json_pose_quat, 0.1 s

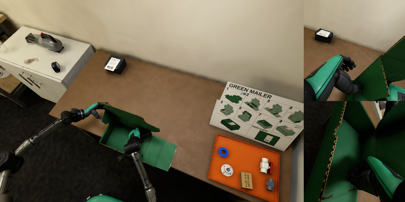R 623 -130 17, 23 -37 -90, 60 78 -17, 0, tips 13 35 124, 20 49 122, 4 48 124, -12 49 121, -28 51 109. L 687 78 136, 4 -86 -51, -100 -7 4, 55, tips 13 -13 124, 21 -83 125, 4 -83 125, -13 -84 122, -27 -85 109. Base. Camera 385 -350 1027, 44 20 -87, 30 -95 -7
{"right": {"position": [0.623, -0.130, 0.017], "rotation": [0.172, 0.294, 0.929, -0.146], "gripper": 0.000, "thumb": [0.013, 0.035, 0.124], "index": [0.020, 0.049, 0.122], "middle": [0.004, 0.048, 0.124], "ring": [-0.012, 0.049, 0.121], "little": [-0.028, 0.051, 0.109]}, "left": {"position": [0.687, 0.078, 0.136], "rotation": [0.349, 0.643, -0.585, 0.351], "gripper": 0.055, "thumb": [0.013, -0.013, 0.124], "index": [0.021, -0.083, 0.125], "middle": [0.004, -0.083, 0.125], "ring": [-0.013, -0.084, 0.122], "little": [-0.027, -0.085, 0.109]}, "base": [0.000, 0.000, 0.000]}

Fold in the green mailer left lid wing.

{"right": {"position": [0.622, -0.132, 0.003], "rotation": [0.164, 0.292, 0.930, -0.152], "thumb": [0.016, 0.049, 0.120], "index": [0.020, 0.048, 0.123], "middle": [0.004, 0.047, 0.124]}, "left": {"position": [0.687, 0.079, 0.138], "rotation": [0.366, 0.614, -0.613, 0.336], "gripper": 0.065, "thumb": [0.015, -0.005, 0.124], "index": [0.021, -0.085, 0.125], "middle": [0.004, -0.086, 0.125], "ring": [-0.013, -0.087, 0.122], "little": [-0.027, -0.087, 0.109]}}
